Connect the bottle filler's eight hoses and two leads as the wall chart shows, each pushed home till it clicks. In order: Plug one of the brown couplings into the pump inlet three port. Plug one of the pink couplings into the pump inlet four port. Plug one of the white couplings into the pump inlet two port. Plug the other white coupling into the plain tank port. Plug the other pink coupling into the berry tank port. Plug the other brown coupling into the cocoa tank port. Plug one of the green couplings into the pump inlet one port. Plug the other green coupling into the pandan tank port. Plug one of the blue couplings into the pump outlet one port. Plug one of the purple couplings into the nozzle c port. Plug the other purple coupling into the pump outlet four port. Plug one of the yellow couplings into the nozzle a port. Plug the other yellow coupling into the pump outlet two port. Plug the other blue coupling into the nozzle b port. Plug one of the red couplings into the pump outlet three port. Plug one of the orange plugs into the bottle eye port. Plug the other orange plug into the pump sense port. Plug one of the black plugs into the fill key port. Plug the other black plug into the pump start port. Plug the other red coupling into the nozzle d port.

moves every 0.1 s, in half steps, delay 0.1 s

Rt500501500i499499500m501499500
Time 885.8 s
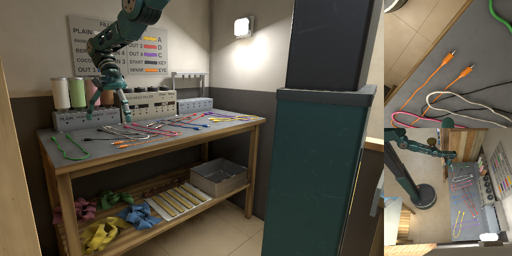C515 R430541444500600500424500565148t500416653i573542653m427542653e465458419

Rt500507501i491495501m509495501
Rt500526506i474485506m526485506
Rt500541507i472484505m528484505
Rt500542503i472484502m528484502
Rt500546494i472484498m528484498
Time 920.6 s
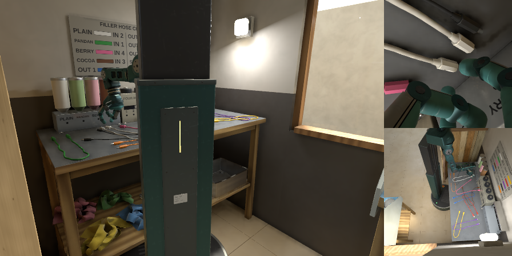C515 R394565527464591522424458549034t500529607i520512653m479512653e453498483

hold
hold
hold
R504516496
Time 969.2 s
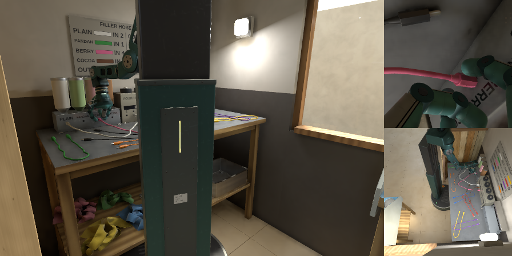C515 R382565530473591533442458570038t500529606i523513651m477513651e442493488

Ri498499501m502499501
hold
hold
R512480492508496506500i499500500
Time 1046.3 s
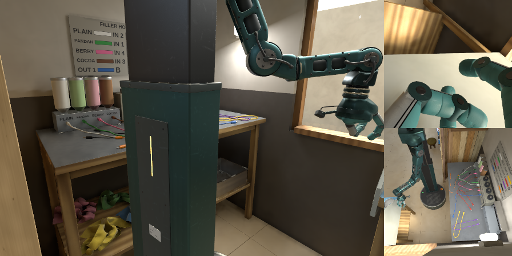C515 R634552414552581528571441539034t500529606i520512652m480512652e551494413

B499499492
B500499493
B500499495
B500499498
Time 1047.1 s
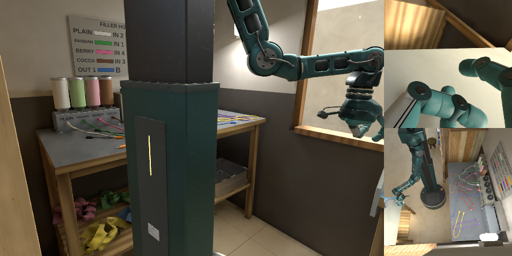C515 R634552410553581527572441537034t500529606i520512652m480512652e551494412

B500499495
B499499493
B499499492
B500499491
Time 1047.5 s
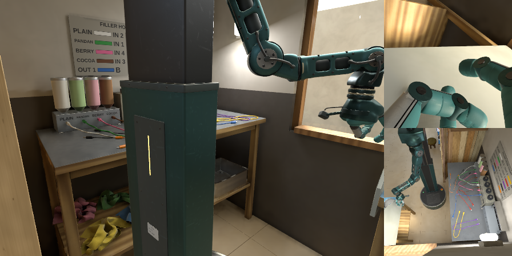C515 R634552408553581526572441536034t500529606i520512652m480512652e551494411

B500499492
B500499493
B500499493
B500499493
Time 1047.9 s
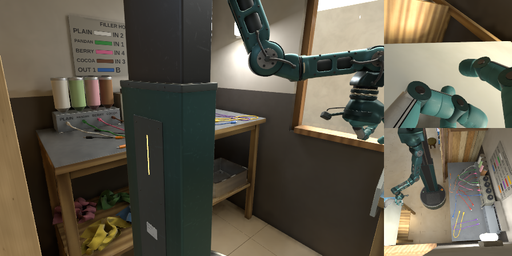C515 R634552405554581525573441534034t500529606i520512652m480512652e552494410

B500499495
B500499496
Rm497502501
Rm496503501
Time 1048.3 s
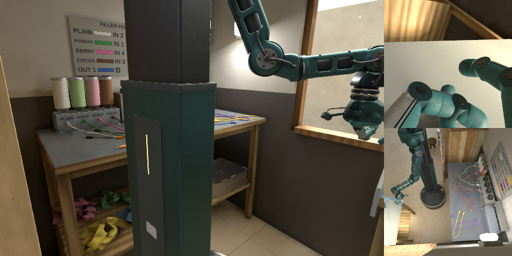C515 R634552404554581524573441533032t500529606i520512652m481511652e552494409

Rm494504501
Rm493504501
Rm492505501
hold
hold
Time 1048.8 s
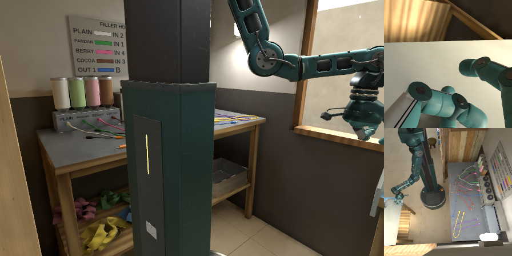C515 R634552404554581524573441534035t500529606i520512652m478513653e551495410

Rm495503501
Rm497502500
Rm498501500
Rm499500500
R500500498500500500500m501500500 B500500500
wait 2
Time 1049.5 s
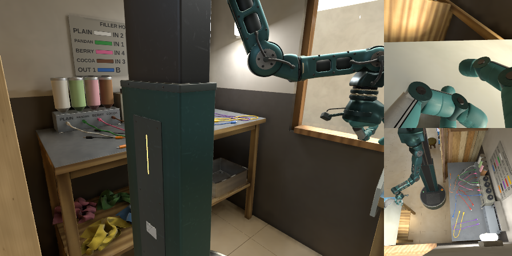C515 R634552404554581523573441534034t500529606i520512652m479512652e551495410

hold
hold
hold
Rm499501501
Rm498501501
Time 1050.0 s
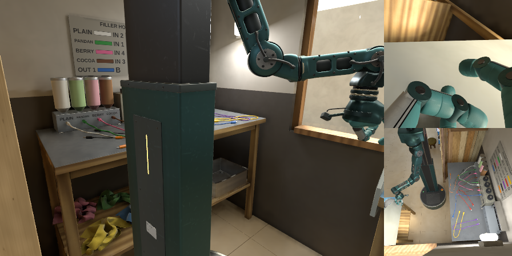C515 R634552404554581524573441534034t500529606i520512652m480512653e551495410

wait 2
Rm499500500
Rm500500499
hold
Rm500500499
Rm500500499
R494498506m499501500
R481496523
R466494541m499501501
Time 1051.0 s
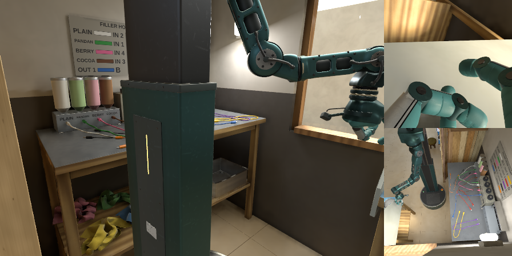C515 R633552404554581524573441534033t500529606i520512652m480511651e551495410

R458492550m500500501
R454492556
R452494560500502500500
R451496568500506500500
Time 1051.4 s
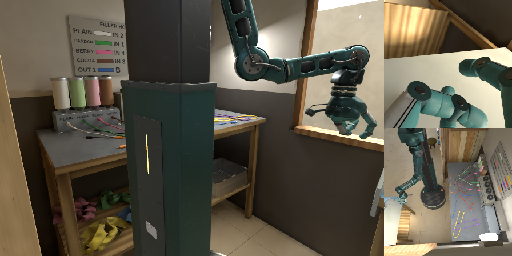C515 R625551414554581524574441534034t500529606i520512652m479512653e541498414

R449500580502510500500
R447502590502514500500
R444504596502518500500
R446504598502522500500
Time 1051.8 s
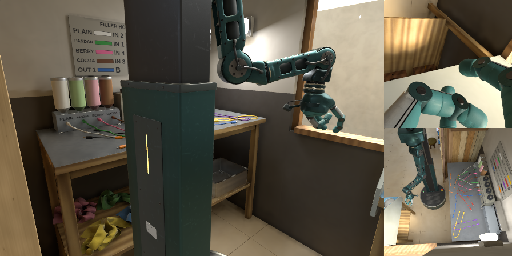C515 R614550431556581519576441528034t500529606i520512652m479512653e530500418

R446504598502522500500
R446504598502520500500
R448506598502520502500
R455504588502518502500
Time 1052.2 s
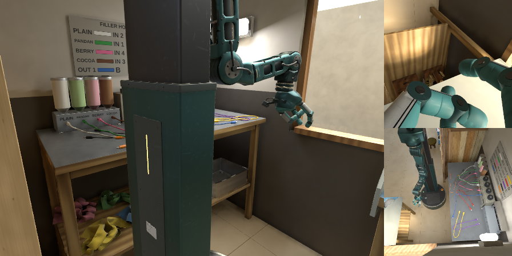C515 R602551452558581510579441515034t500529606i520512652m479512653e524501419

R465504567502514500500
R478502543502510500500
R491500520
hold
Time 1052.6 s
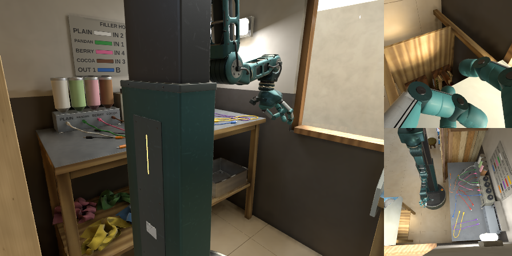C515 R594552467559581504580441506034t500529606i520512652m480512653e526500422

R500500498
R500500500
B501500501
B504500506
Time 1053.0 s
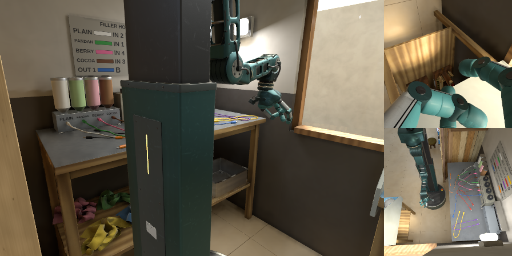C515 R594552468559581504581441505034t500529606i520512652m480512653e526500422

B509500515
B514500525
B520501535
B525501543
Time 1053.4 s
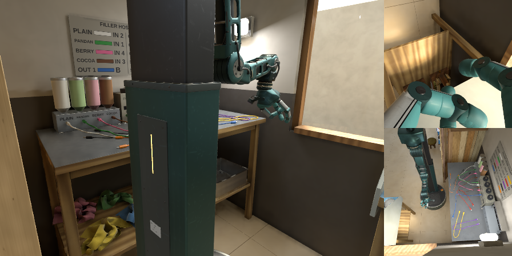C515 R594552473559581506580441508034t500529606i520512652m480512653e528500425

R500502504 B529502550
B533502558
B538503564
B542503569
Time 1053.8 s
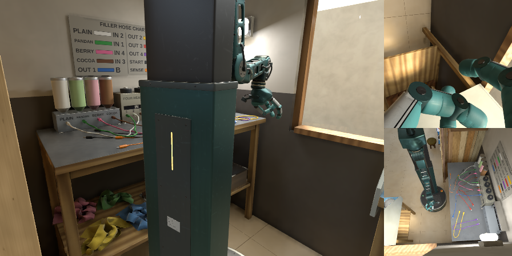C515 R591552494557581514579441519034t500529606i520512652m480512653e532500437

B544503573
B546504577
B548504581
B550505581
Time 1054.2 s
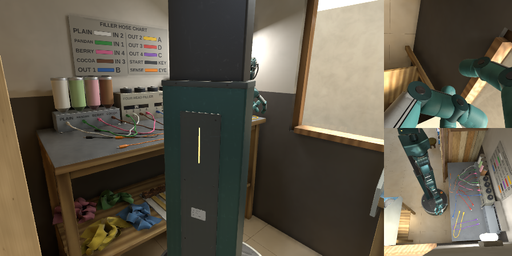C515 R582552525553581526573441536034t500529606i520512652m480512653e537500456

B551505581
B551505581
R498500502 B550505579
B550505578
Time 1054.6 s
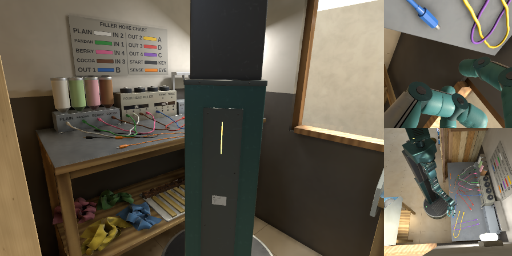C515 R563552557545581538561441553034t500529606i520512652m480512653e536500480

B548504575
B546504571
B543504568
B541503563
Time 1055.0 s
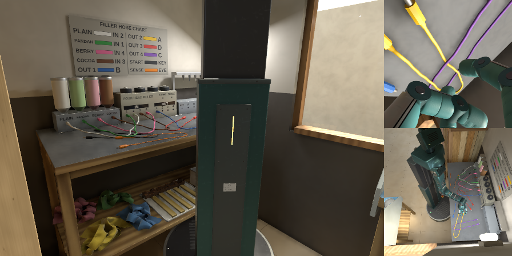C515 R538552583534581548547441566034t500529606i520512652m480512653e531500501

B537503556
B532503551
R502498498 B528502545
R502498496 B524502535
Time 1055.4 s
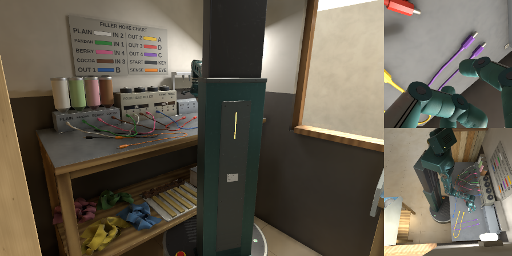C515 R515552599525581553534441573034t500529606i520512652m480512653e523500517

B519502528
B513502521
B508501512
R504498498
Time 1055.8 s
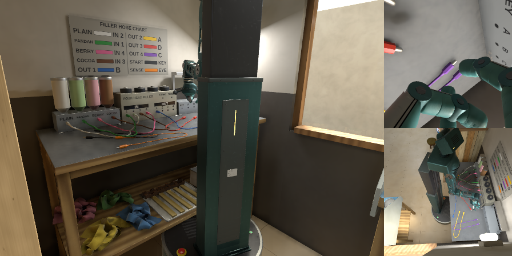C515 R502552605520581555527441576034t500529606i520512652m480512653e518500524

hold
hold
hold
hold
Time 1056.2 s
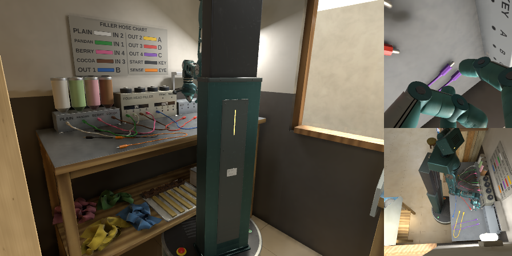C515 R502552605519581556527441576034t500529606i520512652m480512653e517500525

hold
hold
R500500500
hold
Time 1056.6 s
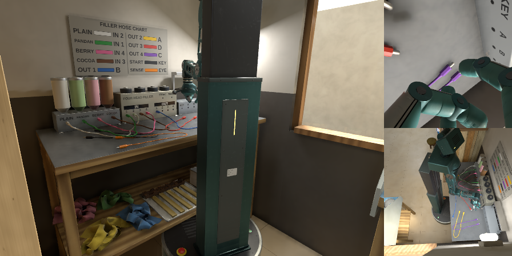C515 R502552605519581556527441576034t500529606i520512652m480512653e517500525

hold
R521506515496480500500 B500500500
R545512534494458502500
R566516552490440502500
